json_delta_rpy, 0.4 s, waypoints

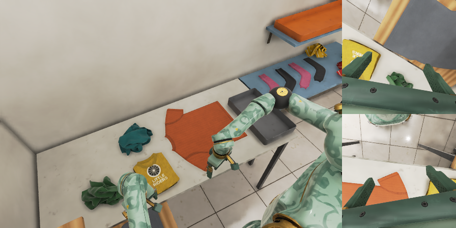R 397 75 991, 0 0 -100, -12 99 0, 110. L 440 443 1049, 0 0 -100, -12 99 0, 110. Base. Camera 117 492 1914, 55 -37 -75, -62 -78 -6

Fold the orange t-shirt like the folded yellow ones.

{"right": {"position": {"x": -0.4, "y": -0.3, "z": 0.5}, "rotation": {"roll": 0.0, "pitch": -0.1, "yaw": 0.0}}, "left": {"position": {"x": -0.6, "y": -0.1, "z": 0.3}, "rotation": {"roll": 0.0, "pitch": -0.1, "yaw": 0.0}}, "base": {"forward": 50.0, "left": -1.4, "turn_left": -3.6}}
